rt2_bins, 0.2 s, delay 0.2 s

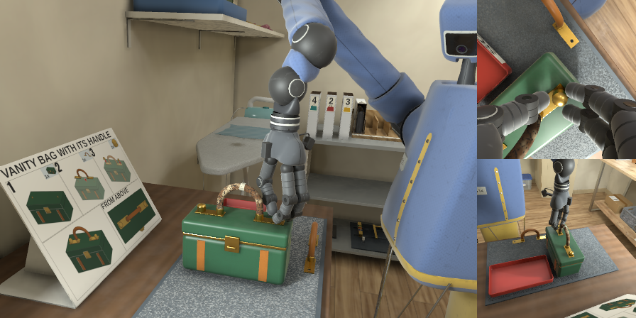R 492 257 165, 0 1 -100, -62 78 1, 17, tips 0 -20 176, 15 20 178, -15 19 178. Camera 497 1051 496, 10 -96 -27, -99 -12 5

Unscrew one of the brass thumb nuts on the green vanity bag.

0 127 128 128 128 129 55 223 128 128 128 128 128 128 128 128 128
